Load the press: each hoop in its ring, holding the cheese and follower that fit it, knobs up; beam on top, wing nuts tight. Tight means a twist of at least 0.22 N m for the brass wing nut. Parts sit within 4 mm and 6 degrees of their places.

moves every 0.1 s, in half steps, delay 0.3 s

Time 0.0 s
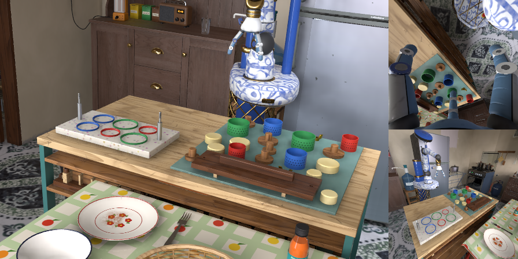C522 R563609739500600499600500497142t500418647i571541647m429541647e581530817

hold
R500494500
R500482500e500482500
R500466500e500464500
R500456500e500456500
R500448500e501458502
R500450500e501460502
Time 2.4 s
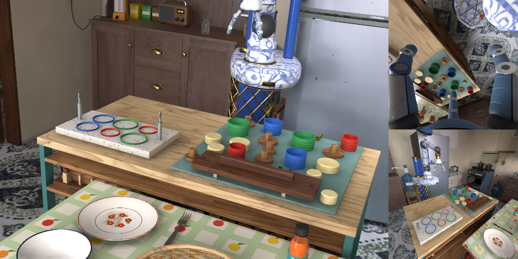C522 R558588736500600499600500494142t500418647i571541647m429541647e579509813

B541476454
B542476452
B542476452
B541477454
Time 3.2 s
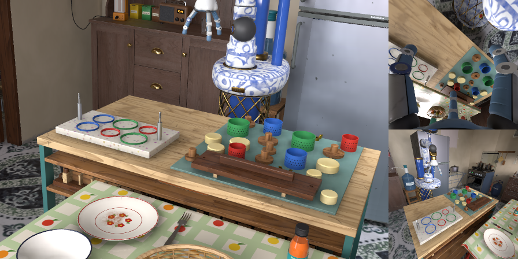C522 R510588716500600499595500468142t500418647i571541647m429541647e551509786

B515492483
B508496491
hold
hold
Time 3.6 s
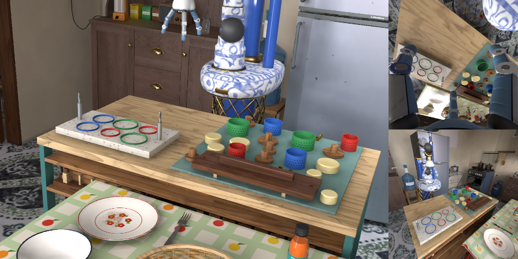C522 R490588712500600499591500459142t500418647i571541647m429541647e538509777

hold
hold
hold
E505510
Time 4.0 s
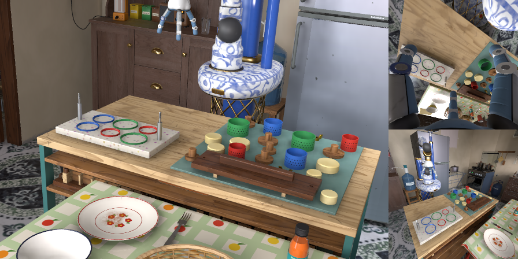C522 R488588712500600499590500457142t500418647i571541647m429541647e536509776

E517532
E529556
E534566
E528554
hold
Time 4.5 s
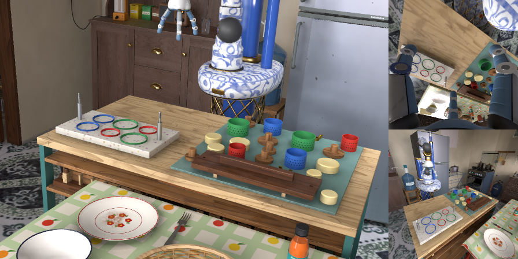C522 R488588712500600499590500457142t500418647i571541647m429541647e536509776

hold
hold
hold
hold
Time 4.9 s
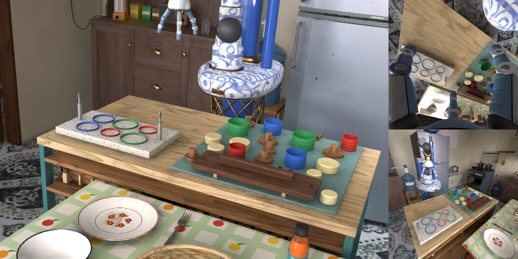C522 R488588712500600499590500457142t500418647i571541647m429541647e536509776

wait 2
B500501500
B500504500
B500509500
B500513500
B500517500
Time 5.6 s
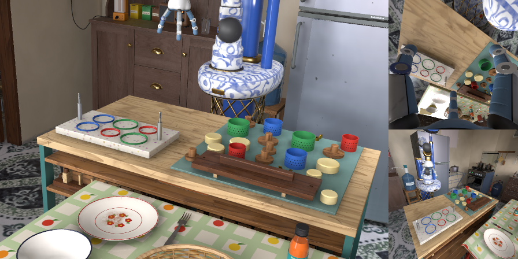C522 R488588712500600499590500457142t500418647i571541647m429541647e536509776

B500521500
B500525500
B500529500
B500533500
